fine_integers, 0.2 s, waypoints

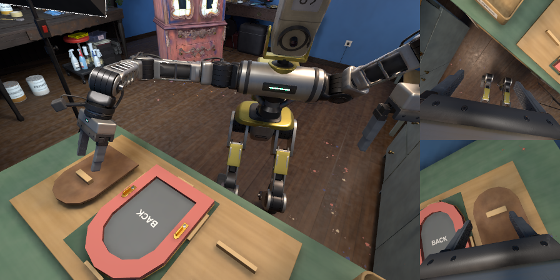R 518 -502 912, 46 -21 -86, -53 -84 -8, 82. L 486 186 1067, 0 0 -100, 0 -100 0, 110. Base. Camera 860 -122 1333, -76 -12 -64, -19 98 4
51822,-50163,91230,28398,-8544,8050,8172,48564,18568,106695,31409,18,34,11000,0,0,0

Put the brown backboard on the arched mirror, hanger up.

51866,-51464,90493,28603,-6803,7748,8172,48580,18558,106688,31412,15,30,11000,-25,2,-4
